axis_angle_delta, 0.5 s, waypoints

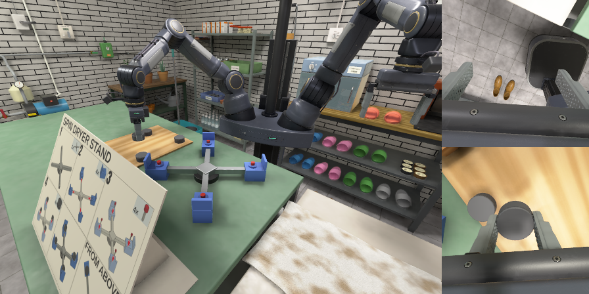R 509 -414 908, 5 -4 -100, -66 -75 0, 44. L 361 383 1068, 0 0 -100, 0 -100 0, 110. Base. Camera 1032 157 1250, -81 -34 -48, -39 92 2

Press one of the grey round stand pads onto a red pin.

right position: 7.8 15.6 2.5; rotation: -0.61 -0.79 -0.02 4.0; gripper: 3.4
left position: 0.0 0.1 0.0; rotation: -0.72 -0.69 0.06 0.1
base: 0.0 0.0 0.0
